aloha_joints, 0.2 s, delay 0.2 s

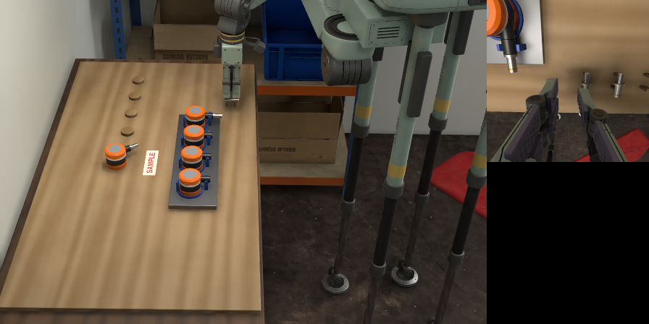R joints 92 104 -68 138 -64 93 -121, 504 -95 887, 0 0 -100, -18 -98 0, 23. Torso joints 575. Base. Camera 808 1553 1932, -16 -78 -61, -98 19 2
[1.611, 1.819, -1.184, 2.408, -1.120, 1.628, -2.105, 0.20, 0.575, 0.000, 0.000, 0.000]

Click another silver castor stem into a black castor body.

[1.828, 1.730, -1.178, 2.413, -1.170, 1.702, -2.315, 0.20, 0.575, 0.000, 0.000, 0.000]
